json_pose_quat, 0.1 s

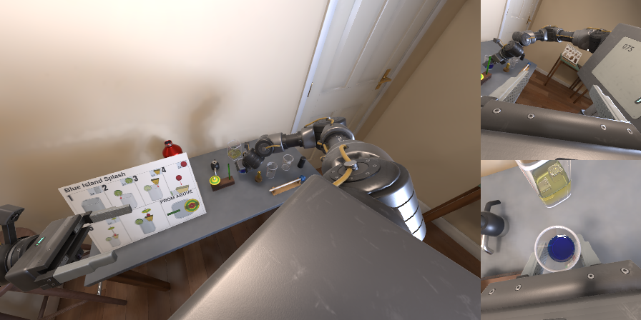R 525 -450 40, 52 -18 -84, -33 -94 0, 51. L 356 52 389, -37 -93 -7, -88 33 34, 110. Base. Head -42 48. Camera 109 -53 719, 50 -46 -74, -67 -74 0
{"right": {"position": [0.525, -0.450, 0.040], "rotation": [0.047, 0.945, -0.161, 0.281], "gripper": 0.051}, "left": {"position": [0.356, 0.052, 0.389], "rotation": [0.623, 0.508, -0.526, 0.278], "gripper": 0.110}, "base": [0.000, 0.000, 0.000], "head": [-0.740, 0.830]}

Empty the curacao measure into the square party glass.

{"right": {"gripper": 0.045}, "left": {"position": [0.356, 0.051, 0.389]}}
